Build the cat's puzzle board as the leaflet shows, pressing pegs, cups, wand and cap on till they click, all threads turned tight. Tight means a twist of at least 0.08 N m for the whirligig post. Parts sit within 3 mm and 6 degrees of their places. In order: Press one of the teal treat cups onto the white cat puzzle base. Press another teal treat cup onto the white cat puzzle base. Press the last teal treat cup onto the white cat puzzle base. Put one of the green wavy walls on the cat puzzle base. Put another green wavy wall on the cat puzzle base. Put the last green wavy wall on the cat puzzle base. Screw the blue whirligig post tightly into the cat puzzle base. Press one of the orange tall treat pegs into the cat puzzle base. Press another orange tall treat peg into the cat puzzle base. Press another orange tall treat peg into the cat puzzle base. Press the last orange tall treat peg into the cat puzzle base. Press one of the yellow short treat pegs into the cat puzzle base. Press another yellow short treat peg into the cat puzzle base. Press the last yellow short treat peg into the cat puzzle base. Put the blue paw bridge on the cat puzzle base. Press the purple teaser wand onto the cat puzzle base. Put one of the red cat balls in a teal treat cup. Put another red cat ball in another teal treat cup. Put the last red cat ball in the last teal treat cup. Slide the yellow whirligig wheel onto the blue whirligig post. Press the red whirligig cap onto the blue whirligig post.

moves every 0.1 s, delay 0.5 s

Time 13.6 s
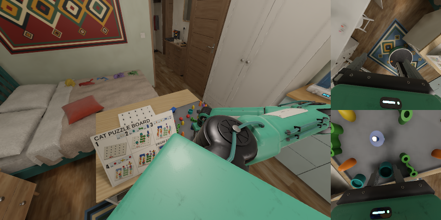C543 R557666363500600500597500526039e626571314 L337565204499600500557500582110e383529124 E445543

R462486546e474500556
R458489545500501500500e468501557
R456492541500501500500e464497555
R453494539501502501500e461493552
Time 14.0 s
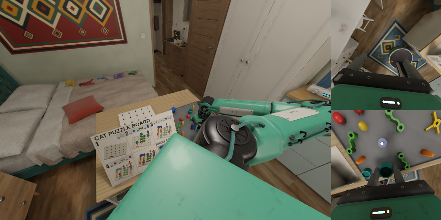C543 R553649369500600500597500526039e624569320 L337565204499600501557500582110e383529125 E445543

R451496537e457492549
R450497535500501500500
R448499532500501500500
R446500530501502501500
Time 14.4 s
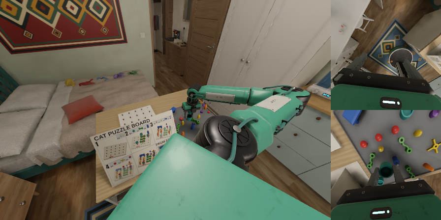C543 R536643389501600500597500524039e611568344 L337565204499600500557500582110e384529124 E445543

R445501527
R444503524501501500500
R444504521501501500500e439489525
R442505519500501501500
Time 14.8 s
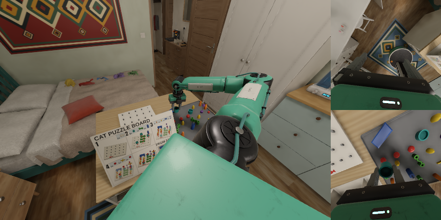C543 R514641406501600499597500522039e590563365 L337565204499600500557500582110e384529124 E445543

R441506516500501501500
R441510513501501500500
R441511510501501500500
R441514506
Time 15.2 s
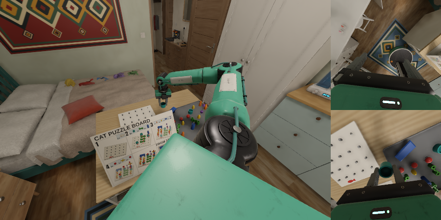C543 R489642418501600500598499520039e565559378 L337565203499600500557500582110e384529124 E445543

R444519503501501501500e437511498
R448523501
R462524499
R477525498
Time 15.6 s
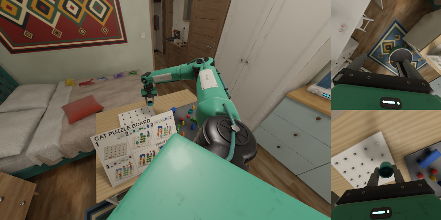C543 R463645425501600499598500519039e536559384 L337565203499600500557500582110e384529124 E445543

R491519499
R499512499500500500500
R501505500
hold
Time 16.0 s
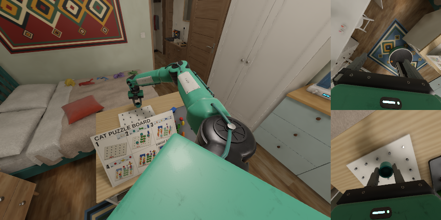C543 R439653426500600500598500518039e512566382 L338565203499600500557500582110e385529124 E445543

hold
hold
hold
hold
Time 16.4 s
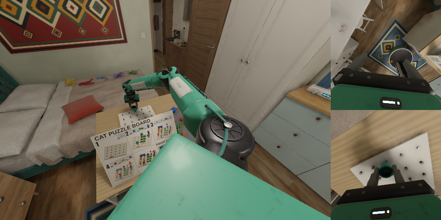C543 R434660426500600500598500517039e507570381 L338565203499600500557500582110e384529123 E445543

R502500499
hold
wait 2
R502504503
R503508507
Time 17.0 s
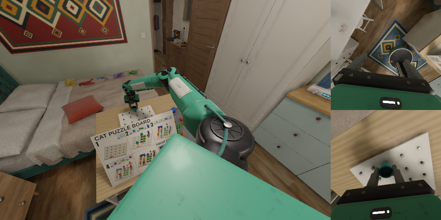C543 R434661426500600500598500517039e507570381 L338565203499600500557500582110e384529123 E445543

R503508505
R501504501
hold
R501501499
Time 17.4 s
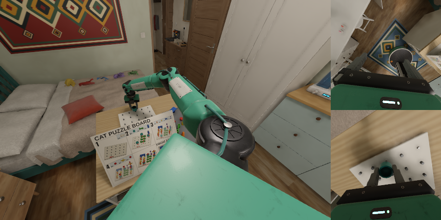C543 R434661427500600500598500517039e507570381 L338565203499600501557500582110e384529124 E445543

hold
hold
hold
R501502500
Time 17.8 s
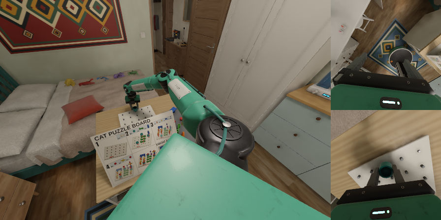C543 R435663428500600500598500517039e506572380 L338565203499600500557500582110e385529123 E445543

R501505500
R501506499
R500505499
R501505500
R501505500
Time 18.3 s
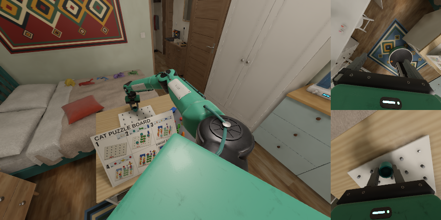C543 R435664428500600500598500517039e506572380 L338565203499600500557500582110e384529123 E445543

R501506499
R501506499
R501504499
hold
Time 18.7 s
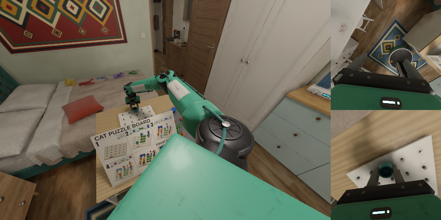C543 R435666428500600500598500517039e505574380 L338565203499600500557500582110e385529123 E445543

hold
R501507499
R501511499
R502514499
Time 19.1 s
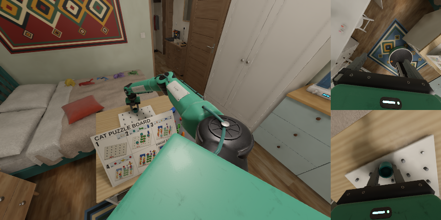C543 R435668428500600500598500517039e504575379 L338565203499600501557500582110e384529124 E445543

R502516500
R502516500
hold
hold
R502509500
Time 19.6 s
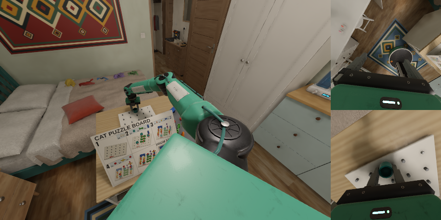C543 R434668429500600501598500517039e503576380 L337565203499600501557500582110e384529124 E445543

R502503500
R502499500
R502497500
hold
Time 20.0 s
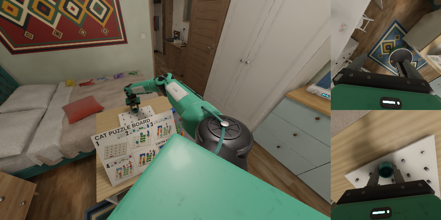C543 R434668430500600500598500517039e502576380 L337565204499600501557500582110e384529125 E445543

hold
hold
hold
R501496500500500500512
